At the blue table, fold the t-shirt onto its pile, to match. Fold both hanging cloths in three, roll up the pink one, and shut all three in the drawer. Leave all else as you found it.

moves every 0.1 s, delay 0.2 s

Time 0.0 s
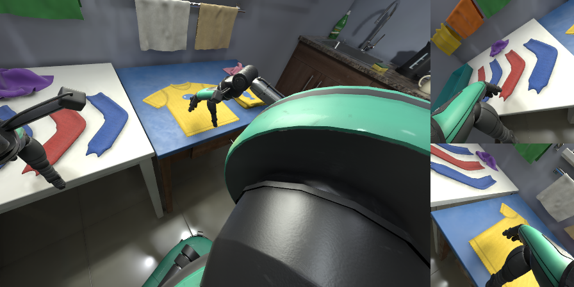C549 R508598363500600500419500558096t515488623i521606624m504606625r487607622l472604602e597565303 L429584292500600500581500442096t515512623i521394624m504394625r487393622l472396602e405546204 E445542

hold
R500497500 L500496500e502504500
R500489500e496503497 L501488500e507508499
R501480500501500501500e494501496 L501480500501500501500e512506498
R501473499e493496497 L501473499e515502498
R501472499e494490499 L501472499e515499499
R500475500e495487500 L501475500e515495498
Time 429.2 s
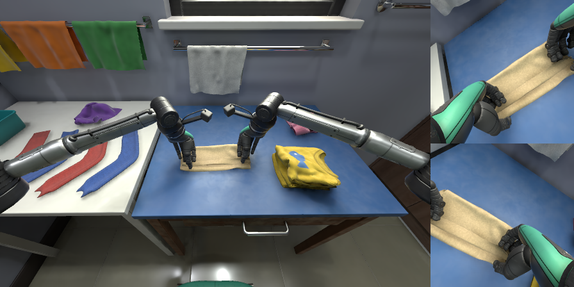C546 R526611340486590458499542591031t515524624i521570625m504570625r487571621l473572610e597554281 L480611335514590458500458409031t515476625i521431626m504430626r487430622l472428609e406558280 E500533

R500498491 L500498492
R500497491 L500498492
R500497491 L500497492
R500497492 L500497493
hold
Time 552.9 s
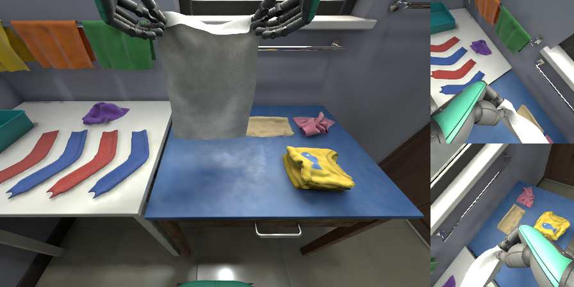C546 R524514351429558540571558541000t516544624i521554627m506549626r488547622l472549610e590532288 L472514351570558541571442460000t514457624i522447626m503454624r488453622l472451609e408531285 E500533

hold
hold
hold
hold
hold
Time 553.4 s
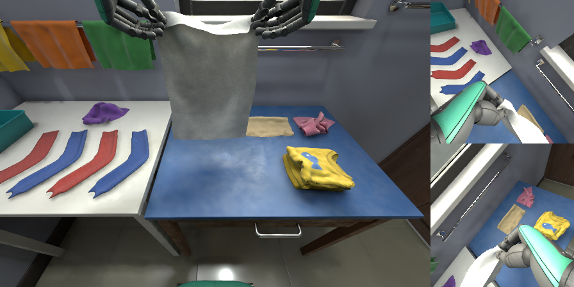C546 R524514351429558540571558541000t516544624i521554627m506549626r488547622l472549610e590532288 L472514351570558541571442460000t514457624i522447626m503454624r488453622l472451609e408531285 E500533

hold
hold
hold
hold
hold
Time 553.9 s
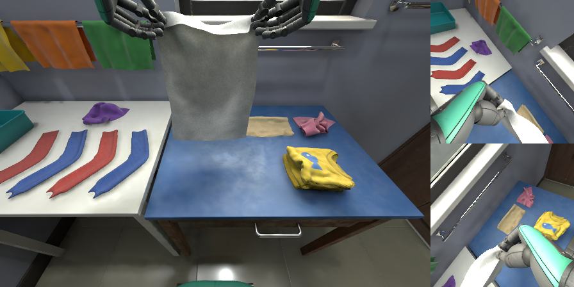C546 R524514351429558540571558541000t516544624i521554627m506549626r488547622l472549610e590532288 L472514351570558541571442460000t514457624i522447626m503454624r488453622l472451609e408531285 E500533

hold
hold
R496501511501499500500e499496500 L496501508501499500500e497497498
R492503521503498500500e497492501 L492503517503498500500e494494496
R490504527503498500500e494493502 L490504522503497501500e494495496
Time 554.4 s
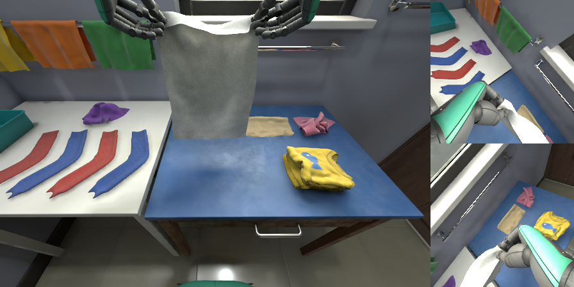C546 R524514351429558540571558541000t516544624i521554627m506549626r488547622l472549610e590532288 L472514351570558541571442460000t514457624i522447626m503454624r488453622l472451609e408531285 E500533

R490505527503498500500 L490505522503497501500
R491505526504498500500 L491504521503497500500
R492506524504498500500 L492506520503498500500
R492507523504498500500 L493506519504498500500
R493507522503499500500 L494507518504498500500
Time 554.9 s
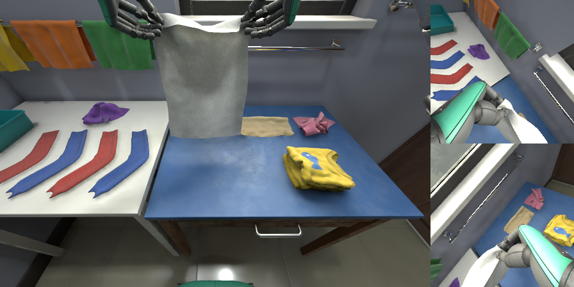C546 R520516364428556540569556546000t516544624i521553627m506549626r488547622l472549610e586530289 L468516361568557546573444460000t514457624i522447626m503454624r488453622l472451609e407530284 E500533

R493508522503499500500 L494508518503498500500
R495508521503499500500 L495508518502498500500
R496509519503499500500 L496508517503498500500
R497509518503499501500 L497509517
R497510518 L498510517503499500500
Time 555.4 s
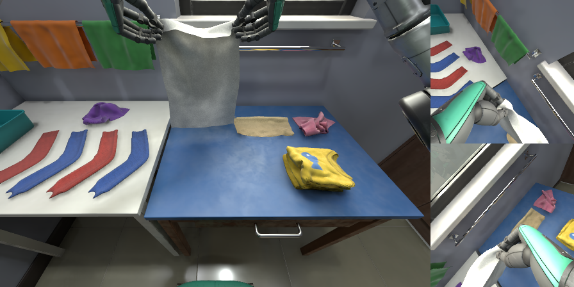C546 R517519374427555541568553551000t516544624i521553627m506549626r488547622l472549610e581531292 L465520370567554551574447460000t514457624i522447626m503454624r488453622l472451609e408532285 E500533

R498511519502500501500 L498510517503499500500
R498512519503500500500 L498512518503499500500
R498513518503500500500 L498513518502500500500
R499514516503500501500 L498514517502500500500
R500515514 L499514514502501500500
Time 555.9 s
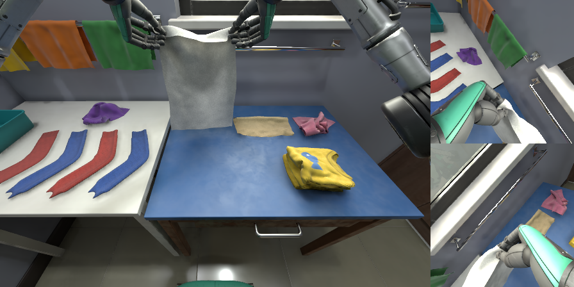C546 R515525385426552542567551554000t516544624i521553627m506549626r488547622l472549610e577533293 L464525381566552555575449458000t514457624i522447626m503453624r488453622l472451609e410535286 E500533

R500515511 L499514511502500500500
R499513507501500500500 L499514507502500500500
R499514502 L500514502
R500513498 L500514498
R501513496501501500500 L501513496
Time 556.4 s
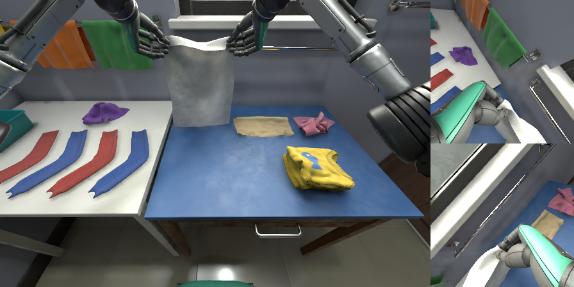C546 R515533392425550543566550556000t516544624i521553627m506549626r488547622l472549610e575536294 L463533387566550556575450456000t514457624i522447626m503453624r488453622l472451609e411538287 E500533

R501513494 L501513495
R501514493 L500514494
R501514493 L500515492
R501515492 L501516491
R501516490499500500500 L501516490499500500500
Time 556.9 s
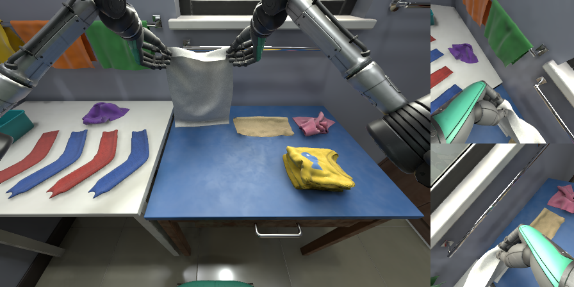C546 R515540390426550544567550556000t516544624i521553627m506549626r488547622l472549610e578542292 L463540386566550556575450456000t514457624i522447626m503453624r488453622l472451609e408543285 E500533

R501517488 L501517488498500500500
R501517486498500499500 L501517486498500500500
R501518483497500499500 L501518483497500500500
R501518481497500499500 L502518481497500500500
R502519479496500499500e514508492 L502520479496500501500
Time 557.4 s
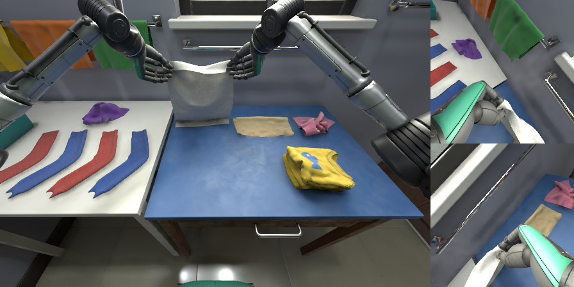C546 R515548385426551544567550555000t516544624i521553627m506549626r488547622l472549610e583548290 L463549380566551555575449457000t514457624i522447626m503453624r488453622l472451609e404548282 E500533

R502519478496500499500e514507492 L502520478496499501500
R502521476495500499500e514508491 L502520476495499500500
R502522474495500499500 L502521474495500500500
R503522472495500499500 L502522472494500500500e489504488
R503522470494501498500 L503523470494500501500e489503488
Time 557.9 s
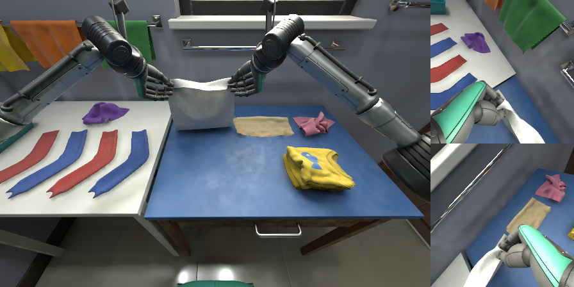C546 R516559374427555541568553551000t516544624i521553627m506549626r488547622l472549610e590552286 L464559370565555553576447461000t514457624i522447626m503453624r488453622l472451609e399552277 E500533

R503522469494501498500 L503523469494499501500
R502522470494500499500 L503523470494499500500
R501514481496500500500 L502514480495500500500
R501506492 L500505492
L500500499
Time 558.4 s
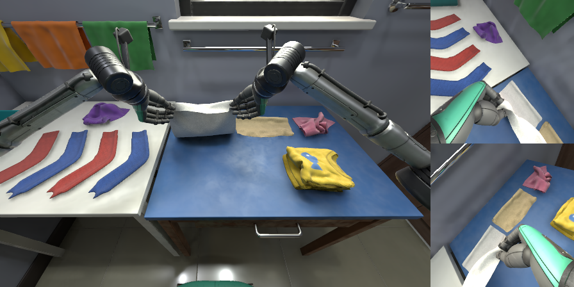C546 R517571359429560536570556545000t516544624i521553627m506549626r488547622l472549610e596558281 L466571355564560548576444467000t514457624i522447626m503454624r488453622l472451609e394555271 E500533

R500500500
hold
hold
hold
hold
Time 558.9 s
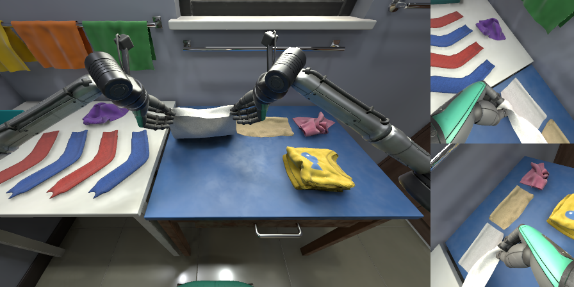C546 R518572357429561535570556544000t516544624i521554627m506549626r488547622l472549610e597558280 L466572353564561546576444468000t514457624i522447626m503454624r488453622l472451609e393555270 E500533

hold
hold
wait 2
R501511489497500499500 L501511489498499500500
R502523478495500498500 L502523478496499500500
R502529472494501498500 L502529472494499501500
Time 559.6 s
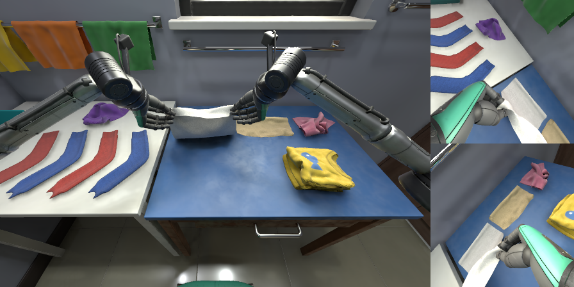C546 R518572357429561535570556544000t516544624i521554627m506549626r488547622l472549610e597558280 L466572353564561546576444469000t514457624i522447626m503454624r488453622l472451609e394555270 E500533

R502527473495501498500 L502527473494500501500
R502526474495500499500e510506490 L502526474494500501500
R502525475494500499500 L502525475494499500500e493503490
R502524476494500499500 L502524476494499500500
R502522476495500498500 L502522476495500500500
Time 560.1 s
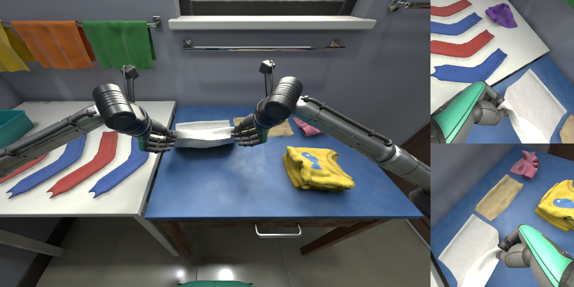C546 R519586344431566530572558538000t516544624i521554627m506548626r488547622l472549610e601562275 L467586339563566541577442475000t514457624i522447626m503454624r488453622l472451609e391558265 E500533

R502522477495500498500 L502522476495500501500
R502519478495501499500 L502519478495500501500
R502518479495500499500 L501517480495500500500
R502516481496500499500m500489494 L501516480495500500500
R502515481496500499500t503534480 L501515481495500500500
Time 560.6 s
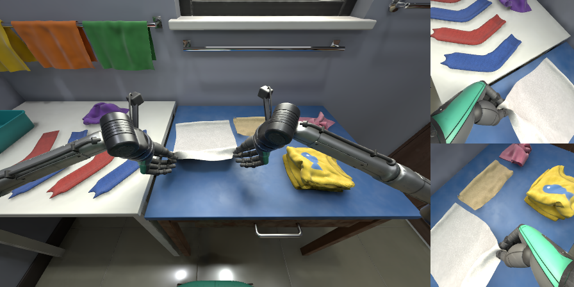C546 R520598332433570525573560532000t517546624i522554627m506547625r488547622l472549610e605565270 L468598327562570536578440481000t514457624i522447626m503454624r488453622l472451609e388561261 E500533

R502513482496500499500 L502513482496500501500
R502512483496500499500 L501512483496500501500
R502510484496500499500m502494496 L501511484496499501500
R501510484496500499500 L501510484496499500500
R501509485497500499500 L501509485497500500500
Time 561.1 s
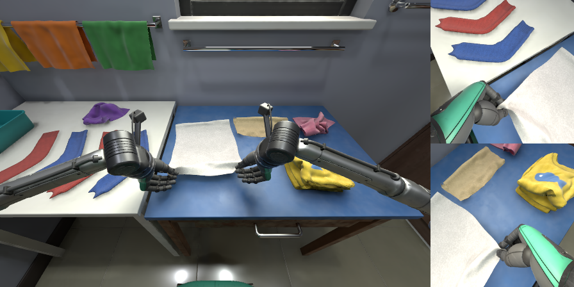C546 R521604323434572520574561528000t517548623i521556627m503543624r488547622l472549610e607568266 L469604319562572531578440485000t514457624i522447626m503454624r488453622l472451609e387562258 E500533

R501509486497500499500 L501508486497500500500
R502508487497500499500 L501507486497500500500e498498498
R502507487497500499500e503498498 L501507487497500501500
R502506488497500499500 L500506488497500501500
R501504489497500499500 L500504489497500500500
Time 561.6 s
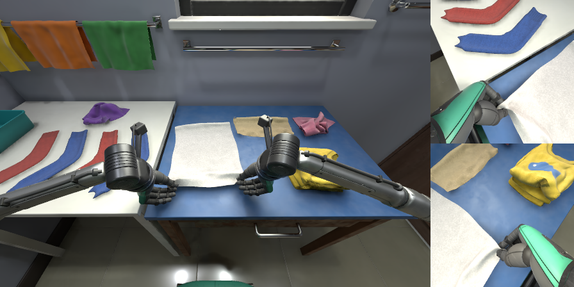C546 R522609316435574516575561525000t517548623i521556627m503543624r488547622l472549610e608569264 L469609311561574527578439489000t514457624i522447626m503454624r488453622l472451609e386563256 E500533

R501503490497500499500 L500503490497500500500
R500501493
L501501497
hold
hold
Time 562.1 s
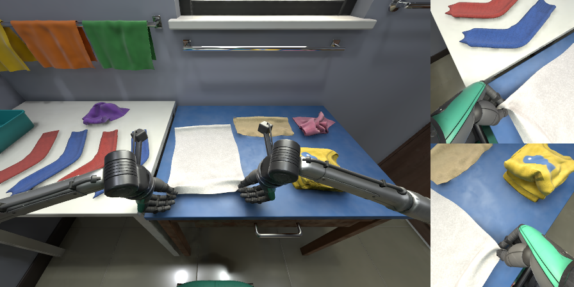C546 R522611310436576513576561522000t517548623i521557627m503543623r488547622l472549610e609568263 L469611306561576524579439492000t514457624i522447626m503454624r488453622l472451609e386563255 E500533

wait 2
R501499500t502527484i498477490m501496497r499502500l500501500 L499499499t505468482i497523489m502504497r500498500l500498500
R501499499t500508494i499489495m500506500r499507500l499507501 Lt503487493i499505498m501494500r500492500l499491501
R502499499t498485501i500506499m500522504r498520502l499517500 L499498499t501509499i499491499m500482501r499482500l499480501
R502499498t498477502i500512499m500522502r500515500l500521500 L499498499t501518501i499486499m500486500r500478502l500480500
Rt498475502i499514498m502517500r501513499l501514499 L499498498t501521502i499482500m500483501r500487500l501487499
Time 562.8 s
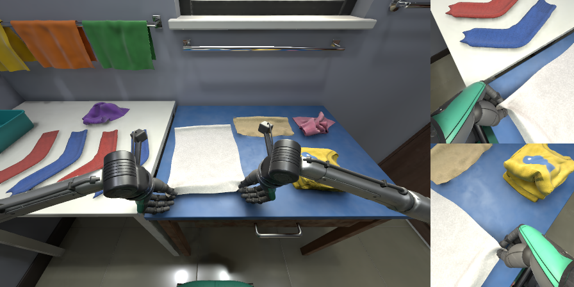C546 R522611310436576513576561522000t517548623i521557627m503545623r487549622l472551610e609568262 L469611306561576524579439492000t514457624i522446627m504451624r488450622l472448610e385563254 E500533

R501499499t499487501i500508499m501508499 L499499498i500489499m500490501
R501499499t500497500i500501499 L499499498t500504500i500498499m500496501
R501499499i500498500 L499498499
R501499499 Lt500498500
hold
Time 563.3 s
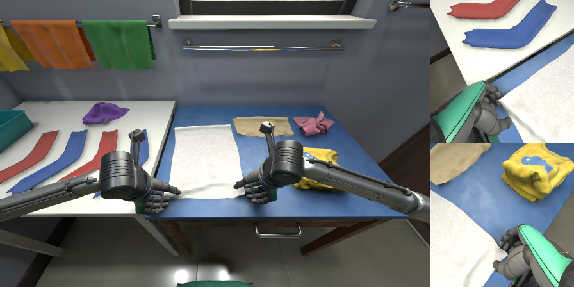C546 R523611310436576513576561522030t515524624i521570625m504568625r488568622l472571609e610568262 L469611305561576524579439492032t515477624i521430625m504430625r487432622l472429610e385562254 E500533

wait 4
L500501500
hold
hold
hold
R503499499 L497498498
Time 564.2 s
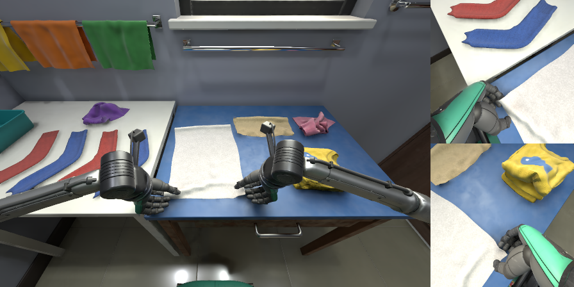C546 R523611309436576513576561522028t515525624i521568625m504569625r488569622l472571609e610568262 L468611305561576524579439492028t515475624i521431625m504431625r487432622l472429610e385562254 E500533

R507498499 L494497498
R510497499 L492496497
R511497499 L492496497
R511498499 L492496497
R510498499 L493497498
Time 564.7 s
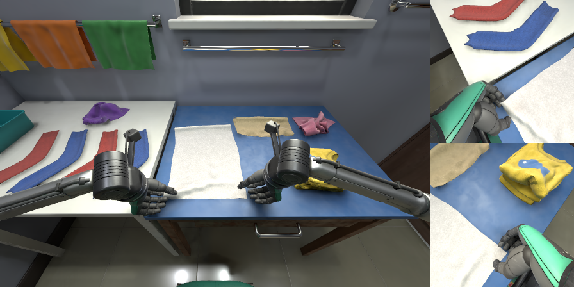C546 R526610309436576513576561522028t515525624i521568625m504569625r488569622l472571609e612567260 L466610304561576524579439492028t515475624i521431625m504431625r487432622l472429610e383560252 E500533

L495498499
R502499500 L498499499
hold
hold
hold
R500496500501500500500e498504497 L500496500501500500500e501502497
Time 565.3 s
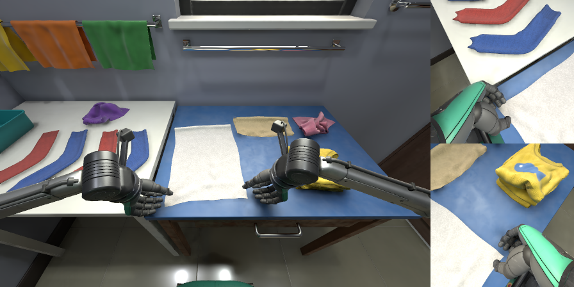C546 R529609309436576513576561522028t515525624i521568625m504569625r488569622l472571609e615565257 L464609303561576524579439492028t515475624i521431625m504431625r487432622l472429610e381558249 E500533

R500489500e493511490 L500489500e504507492
R500481499e487514483 L501481500e509509487
R500480499e482514480 L501480499e512510485
R500486499e479518480 L500485499e514515484
R500497499499501500500e479525483 L500496500e514523486
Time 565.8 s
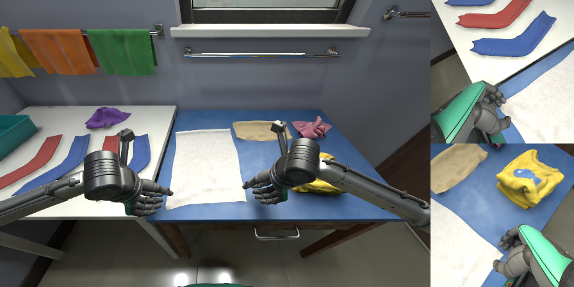C544 R529609311436575514576561523028t515525624i521568625m504569625r488569622l472571609e612574256 L464608306561575524579439491028t515475624i521431625m504431625r487432622l472429610e383566249 E500533

R501502500e486520489 L500501501e510519492
hold
R500499501
L501499499500500500500
L500499499
